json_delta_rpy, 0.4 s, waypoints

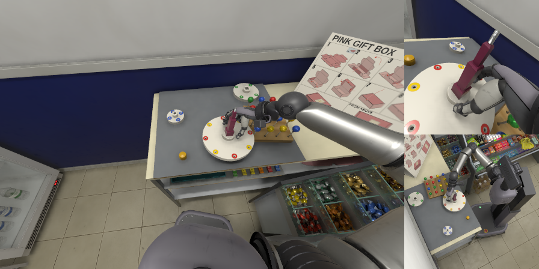R 435 -47 96, -26 31 -91, 78 62 0, 59, tips 12 2 104, 20 74 106, 5 75 105, -8 36 48. Base. Head 9 56. Camera 120 9 511, 55 9 -83, 16 -99 0

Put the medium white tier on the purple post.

{"arm": {"position": {"x": 142.5, "y": -35.4, "z": 15.0}, "rotation": {"roll": -0.7, "pitch": -0.4, "yaw": -26.1}, "grip": 0.63, "thumb": {"thumb_x": 1.0, "thumb_y": 5.0, "thumb_z": 0.0}, "index": {"index_x": 0.0, "index_y": -2.5, "index_z": 0.0}, "middle": {"middle_x": 0.0, "middle_y": -4.0, "middle_z": 0.0}, "ring": {"ring_x": 0.0, "ring_y": -1.6, "ring_z": 6.8}}, "base": {"forward": -0.1, "left": 0.2, "turn_left": 0.0}}
